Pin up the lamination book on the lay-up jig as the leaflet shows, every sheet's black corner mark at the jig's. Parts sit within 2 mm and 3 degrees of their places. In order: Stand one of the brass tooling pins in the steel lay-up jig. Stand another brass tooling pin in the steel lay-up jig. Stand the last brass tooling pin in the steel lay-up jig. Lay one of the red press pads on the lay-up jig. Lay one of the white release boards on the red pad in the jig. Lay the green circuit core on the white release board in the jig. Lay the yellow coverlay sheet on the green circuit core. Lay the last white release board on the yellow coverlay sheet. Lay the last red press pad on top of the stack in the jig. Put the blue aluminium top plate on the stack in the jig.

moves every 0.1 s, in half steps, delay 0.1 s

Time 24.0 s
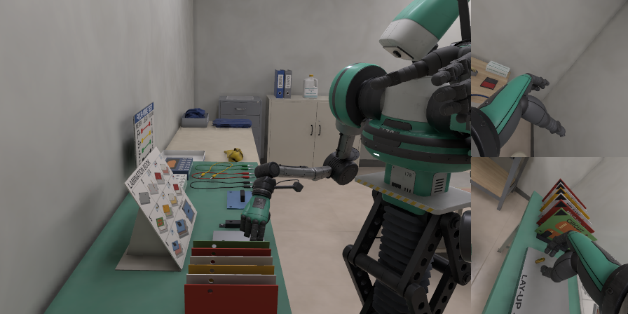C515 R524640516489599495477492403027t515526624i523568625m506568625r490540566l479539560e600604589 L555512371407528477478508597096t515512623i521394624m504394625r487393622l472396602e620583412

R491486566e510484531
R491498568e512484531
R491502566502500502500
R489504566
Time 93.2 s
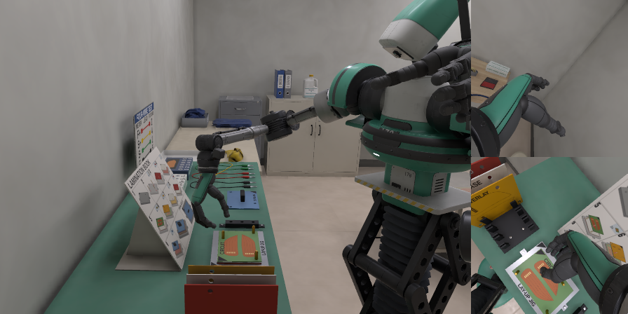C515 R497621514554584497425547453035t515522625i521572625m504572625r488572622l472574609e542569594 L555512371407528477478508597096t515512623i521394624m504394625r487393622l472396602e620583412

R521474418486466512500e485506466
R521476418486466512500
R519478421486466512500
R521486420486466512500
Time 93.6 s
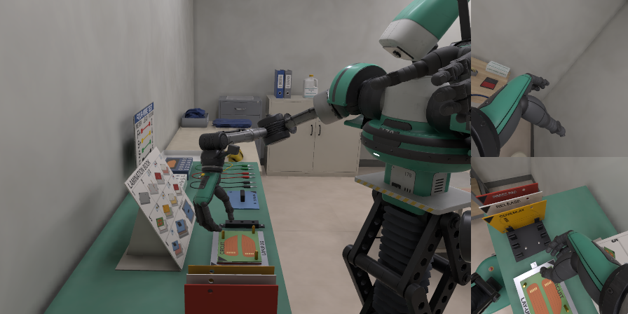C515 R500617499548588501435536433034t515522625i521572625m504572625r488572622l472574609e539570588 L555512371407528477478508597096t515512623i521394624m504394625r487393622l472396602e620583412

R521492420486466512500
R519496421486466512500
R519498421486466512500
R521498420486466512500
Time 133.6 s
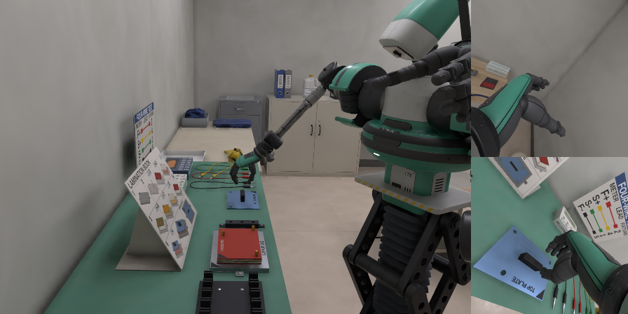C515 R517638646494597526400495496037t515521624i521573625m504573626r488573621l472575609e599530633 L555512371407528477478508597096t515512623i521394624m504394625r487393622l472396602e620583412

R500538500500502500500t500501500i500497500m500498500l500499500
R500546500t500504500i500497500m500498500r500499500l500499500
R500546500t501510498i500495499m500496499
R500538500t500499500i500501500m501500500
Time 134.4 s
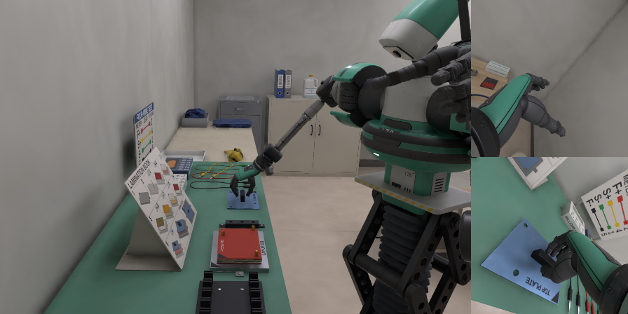C515 R517652646495596526400495497031t515524624i521570625m504570625r488571621l472572609e598542633 L555512371407528477479508597096t515512623i521394624m504394625r487393622l472396602e620583412

hold
hold
hold
Rt500504500i500498500m500497500r500498500l500497500
Rt500506500i500495500m500495500r500495500l500495500
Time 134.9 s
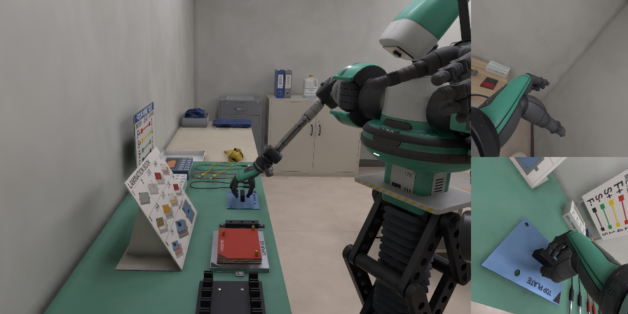C515 R517652646494597526400495497031t515524625i521570625m504570625r488571621l472572610e598543633 L555512371407528477478508597096t515512623i521394624m504394625r487393622l472396602e620583412

Rt500506500m500495500l500495500
Rt500505500i500495500m500495500r500495500l500494500
Rt500505500i500495500m500495500r500495500l501494500
Rt500505500i500495500m500495500r500495500l501494500
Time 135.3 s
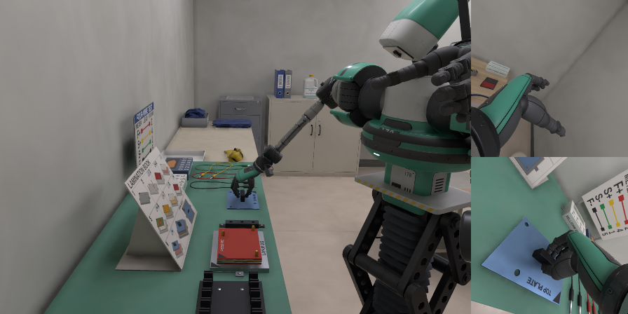C515 R517652646495596526400495497017t515531625i521563625m504563625r488564621l472564610e598543633 L555512371407528477478508597096t515512623i521394624m504394625r487393622l472396602e620583412

Rt500500499i500495500m500495500r500495500l500494500
Rt500503499i500499500m500499500r500494500
Rt501514496i500495498m501497498r500499500
Rt502525491i500491496m501496497r500498499
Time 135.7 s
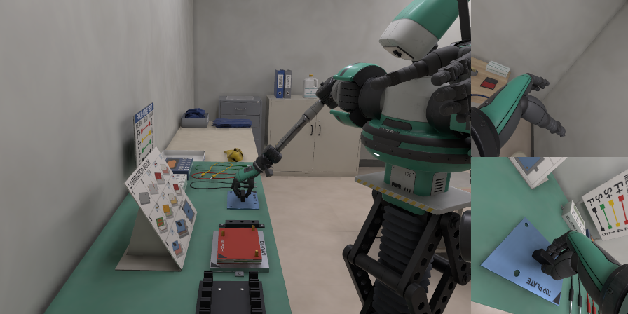C515 R516652646495596526400495497015t515531625i521560625m504561625r487560622l472558610e598543633 L555512371407528477478508597096t515512623i521394624m504394625r487393622l472396602e620583412

R500498500t503531487i499487495m500493497r500496498
R500490500t503529488
R500480500t503527489i499486495m500492497r501495498
R500462500500502500500t502527489i500485494
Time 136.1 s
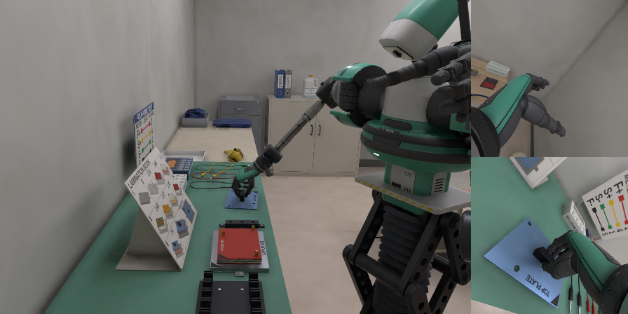C515 R517651646495597526400495497012t517534624i520562626m503560625r487559621l472558610e599541633 L555512372407528477479508597096t515512623i521394624m504394625r487393622l472396602e620583412

R500444498t500526489i500483494
R502424498500496500500r500498499
R502418500500490500500
R502436500500480500500
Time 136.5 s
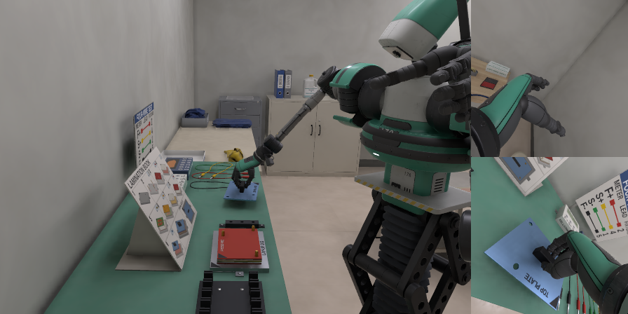C515 R517640646494597525400495496012t517534624i521562626m504560625r488559621l472558610e599533633 L555512371407528477478508597096t515512623i521394624m504394625r487393622l472396602e620583412

R500462500500470500500
R500480500500462500500
R502484502500460500500
R502484502500460500500
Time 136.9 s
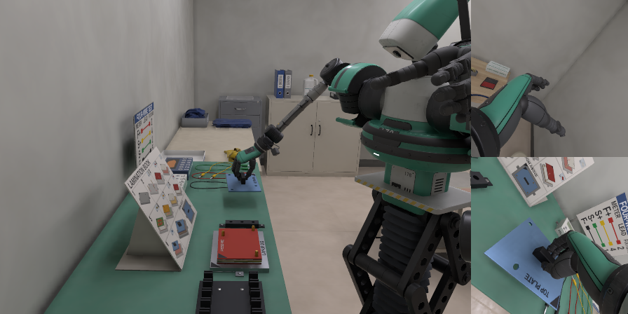C515 R517632646488597523405496470012t517534624i521562626m504560625r487559621l472558610e601526632 L555512371407528477478508597096t515512623i521394624m504394625r487393622l472396602e620583412

R504484501500460500500t498526489
R504486497500460500500
R503490493500460500500
R500492488500460500500
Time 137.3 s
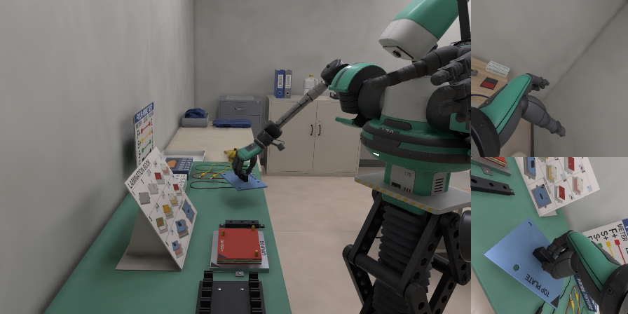C515 R517630646482597519417495444012t516534624i521562626m504560625r487559621l472558610e601527633 L555512371407528477479508597096t515512623i521394624m504394625r487393622l472396602e620583412

R500496486500460500500
R500496486500460500500
R502498484500460500500e488516502
R501496482500462500500
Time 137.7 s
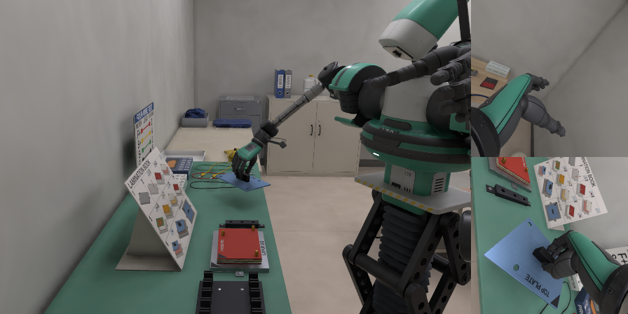C515 R517630643477597513437495423012t516534624i521562626m504561625r487559621l472558610e599530633 L555512371407528477479508597096t515512623i521394624m504394625r487393622l472396602e620583412

R503496477500462500500
R501496464500460500500
R498496446500460500500
R498496430500460500500
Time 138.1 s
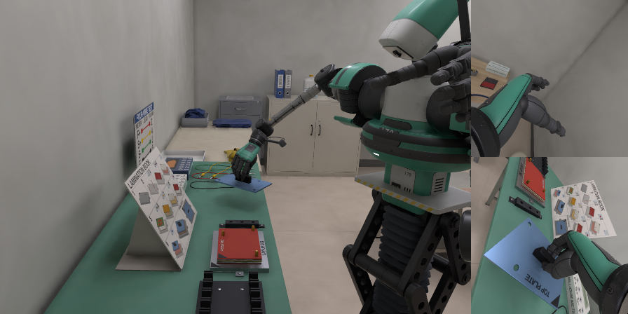C515 R517630637475597507458495409012t516534624i521562626m504561625r487559621l472558610e596531633 L555511372407528477478508597096t515512623i521394624m504394625r487393622l472396602e620583412

R499496423500460500500
R499496419500460500500t498526489
R497496420500460500500e476508499
R497496420500460500500
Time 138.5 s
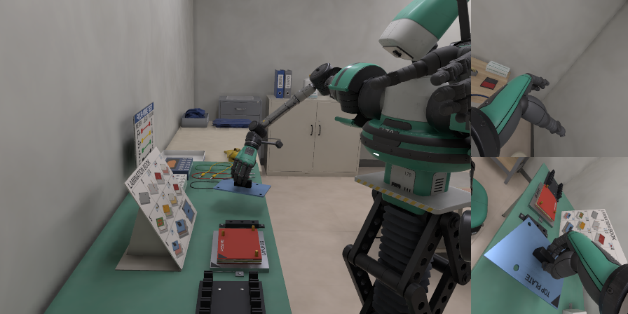C515 R516630619474597498489495401012t516534624i521562626m504561625r487560621l472558610e590531633 L555512371407528477478508597096t515512623i521394624m504394625r487393622l472396602e620582412

R495496420498460500500
R497498420500460498500
R495496420500460500500
R496496418500460500500
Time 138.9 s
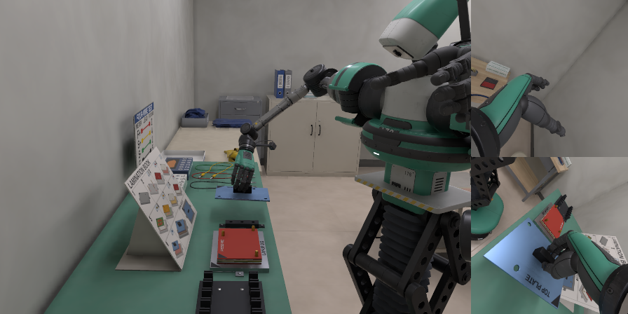C515 R515630602476597491518495402012t516534624i521562626m504561625r487560621l472558610e583531631 L555512371407528477478508597096t515512623i521394624m504394625r487393622l472396602e620582412

R497496420498460500500
R495494420498460500500t497525489
R495494422500462500500
R495496420500462500500
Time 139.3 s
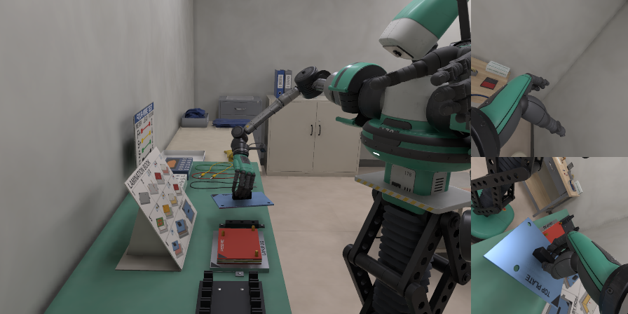C515 R514630587479596484542494409012t515534624i521561626m504561625r487560621l472558610e576533630 L555512371407528477478508597096t515512623i521394624m504394625r487393622l472396602e620582412

R495498420500460500500
R493498420500460500500
R495498420500460500500
R494498418500460500500
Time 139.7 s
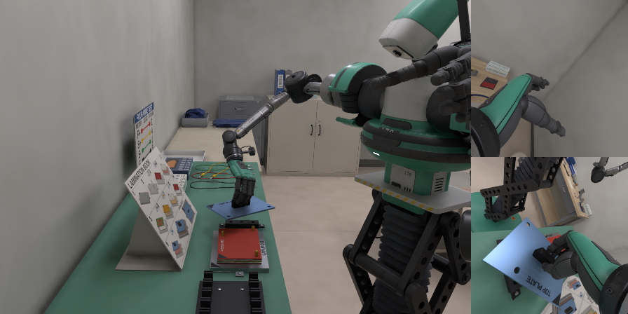C515 R513630569485597479569495427012t515533624i521561625m504561625r487560621l472558610e563538624 L555512371407528477478508597096t515512623i521394624m504394625r487393622l472396602e620582412

R494498418500460500500
R495498420500460500500
R493498424498460500500
R495502436498460500500
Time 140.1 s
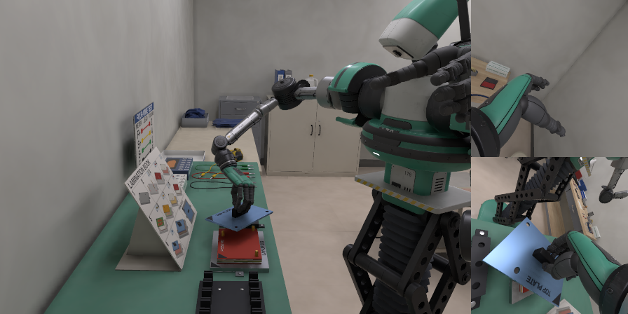C515 R512630552492596475587494451012t515533624i521561625m504561625r487560621l472558610e551544615 L555512371407528477478508597096t515512623i521394624m504394625r487393622l472396602e620582412

R497506448500462502500
R498508458500462502500e455510452
R497508466500460500500e456512448
R496508468500460500500e462514449
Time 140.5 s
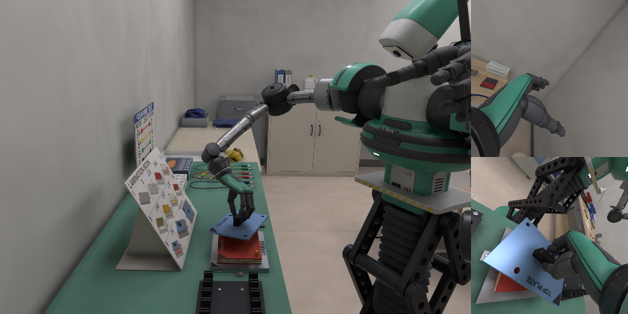C515 R512633543498596473596495473012t515533624i521561625m504561625r487560621l472558610e544546608 L555512371407528477478508597096t515512623i521394624m504394625r487393622l472396602e620582412

R498510468500460500500
R498510470500464502500
R498508474500468502500
R500502484500480500500
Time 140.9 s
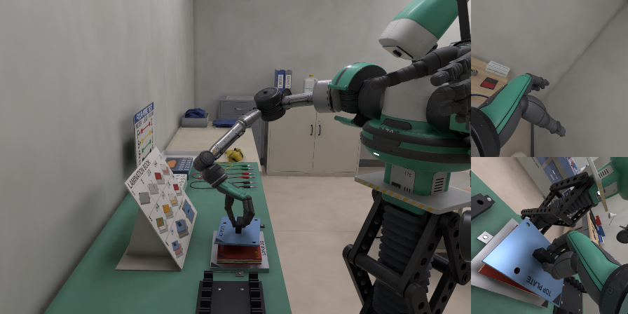C515 R511635537505596474600495500012t515533624i521561625m504561625r487560621l472558610e536549597 L555512371407528477478508597096t515512623i521394624m504394625r487393622l472396602e620582412

R501500492502490500500
hold
hold
R500496502t500526490
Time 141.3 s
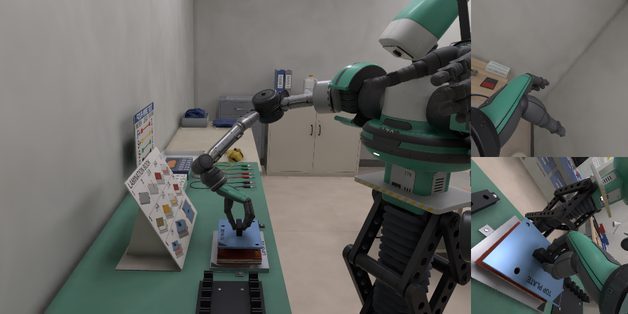C515 R511636535507597475600495508013t515533624i521561625m504561625r487560621l472558610e534551593 L555512371407528477478508597096t515512623i521394624m504394625r487393622l472396602e620582412

hold
hold
R500500502
R502504502502502500500
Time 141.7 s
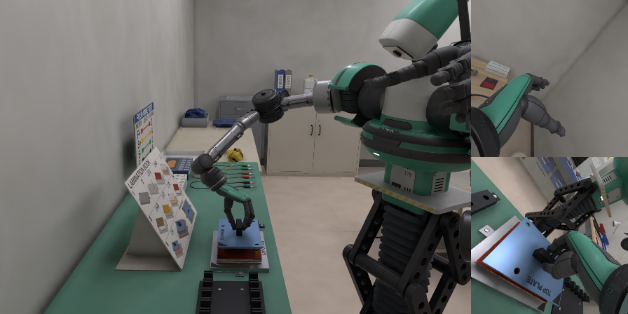C515 R511636536507597475600495507013t515533624i521561625m504561625r487560621l472558610e534551593 L555512371407528477478508597096t515512623i521394624m504394625r487393622l472396602e620582412

R502508502
R502508502502502500500
R500508502
R502508502
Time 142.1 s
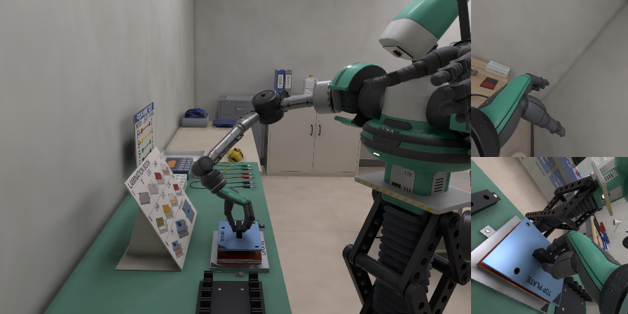C515 R511638536507597476600494506013t515533624i521561625m504561625r487560621l472558610e534552592 L555512371407528477478508597096t515512623i521394624m504394625r487393622l472396602e620582412

R502508500
R500508500
R500508500
R500508500
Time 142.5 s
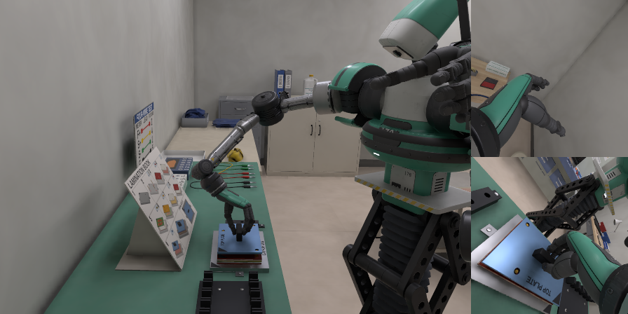C515 R511641536507597476600494506013t515533624i521561625m504561625r487560621l472558610e534553591 L555512371407528477478508597096t515512623i521394624m504394625r487393622l472396602e620582412

R502506500
R502506500
hold
hold
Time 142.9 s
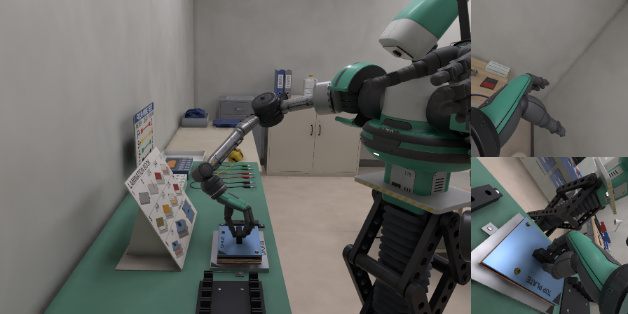C515 R511643536507597476600494506013t515533624i521561625m504561625r487560621l472558610e534553591 L555512371407528477478508597096t515512623i521394624m504394625r487393622l472396602e620582412

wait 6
R500496500
hold
R498500500
R500502502
R500502502
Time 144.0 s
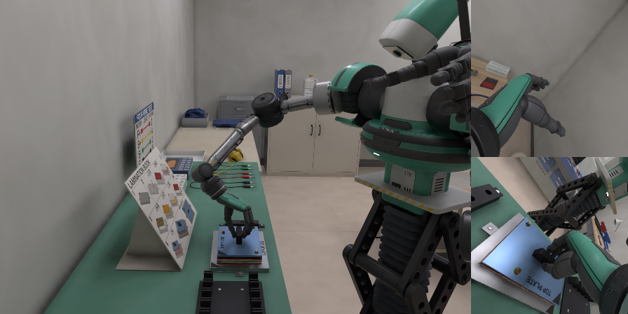C515 R511643536507597476600494506013t515533624i521561625m504561625r487560621l472558610e534554590 L555512371407528477478508597096t515512623i521394624m504394625r487393622l472396602e620582412

R502500500
hold
hold
R500498500
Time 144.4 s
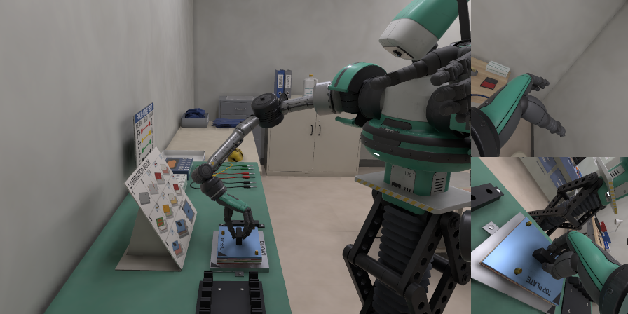C515 R511643536507597476600494506013t515533624i521560625m504561625r487560621l472558610e534554590 L555512371407528477478508597096t515512623i521394624m504394625r487393622l472396602e620582412

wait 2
R500500500t500514496i499492497m500496498r501498499
Rt500501500i500499500m500499500r500499500
Rt500499500i500501500m500501500r500501500l500501500
Rt500499500i500502500m500502500r500502500l500502500
R500500500t500499500i500502500m500502500r500503500l500503500
R502498500t500498500i500503500m500503500r500503500l500504500
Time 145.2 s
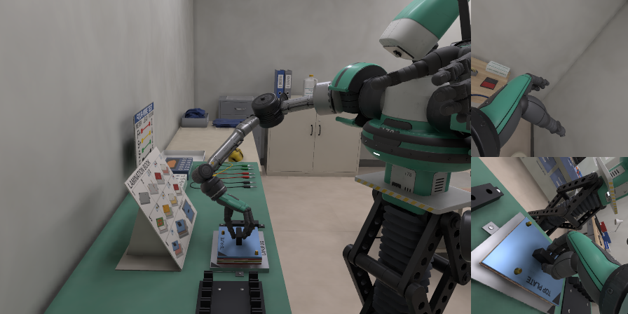C515 R511643536507597476600494506017t515531625i521563626m503563625r488562621l472560610e534554590 L555512371407528477478508597096t515512623i521394624m504394625r487393622l472396602e620582412

R502490500t500492500i500508500m500508500r500508500l500511500
R500480500t500488500i500512500m500512500r500511500l500513500
R500468500r500510500l500511500
R504456501r500506500l500509500
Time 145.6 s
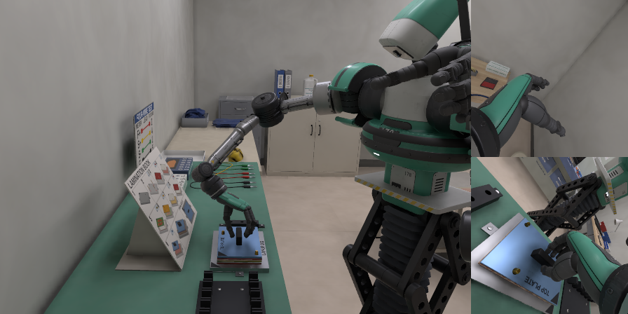C515 R511641536507597476600495506037t515521625i521573626m503573626r487572622l472572610e534552592 L555512371407528477478508597096t515512623i521394624m504394625r487393622l472396602e620582412

R508438501
R514422500
R516418502
R516426502
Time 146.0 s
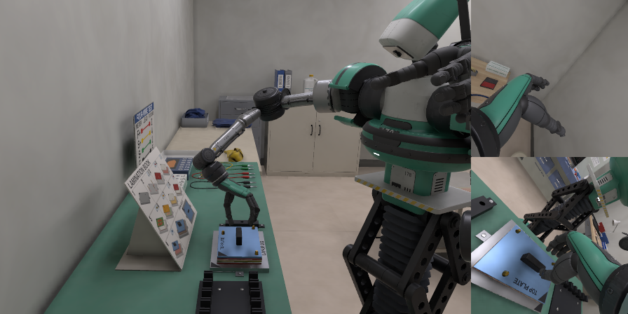C515 R513629536507597476600495506043t515518625i521576626m503575626r487576622l472579610e536548596 L555512371407528477479508597096t515512623i521394624m504394625r487393622l472396602e620582412

R510452501
R504476499
hold
hold
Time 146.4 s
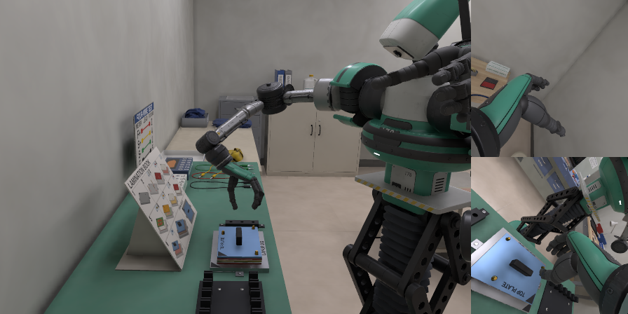C515 R515619536507597476600495506043t515518625i521576626m503576626r487576622l472579610e538545601 L556512371407528477478508597096t515512623i521394624m504394625r487393622l472396602e620583412

hold
hold
hold
hold
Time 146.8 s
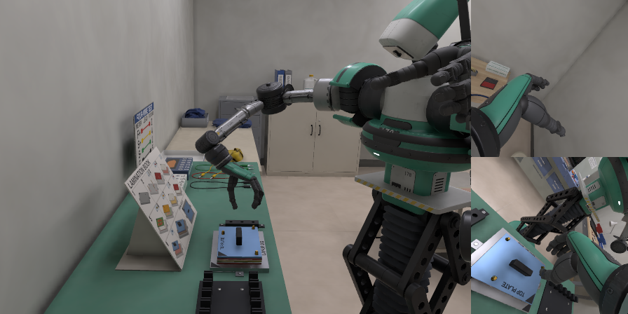C515 R515619536507597476600494506043t515518625i521576626m503576626r487576622l472579610e538545600 L555512371407528477478508597096t515512623i521394624m504394625r487393622l472396602e620582412

hold
hold
hold
hold
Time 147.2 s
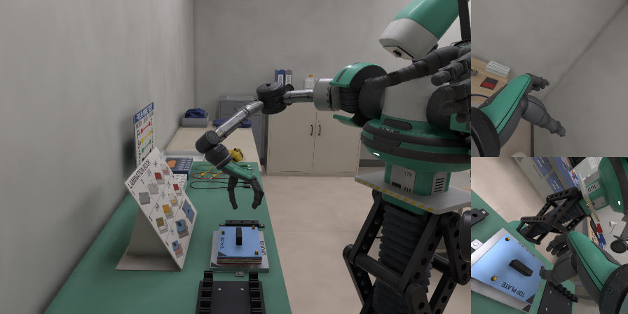C515 R515619536507597476600494506043t515518625i521576626m503576626r487576622l472579610e538545600 L555512371407528477478508597096t515512623i521394624m504394625r487393622l472396602e620582412

hold
hold
hold
hold
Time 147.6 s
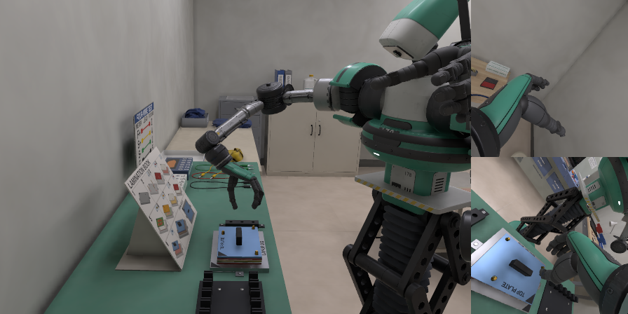C515 R515619536507597476600494506043t515518625i521576626m503576626r487576622l472579610e538545600 L555512371407528477478508597096t515512623i521394624m504394625r487393622l472396602e620582412

done
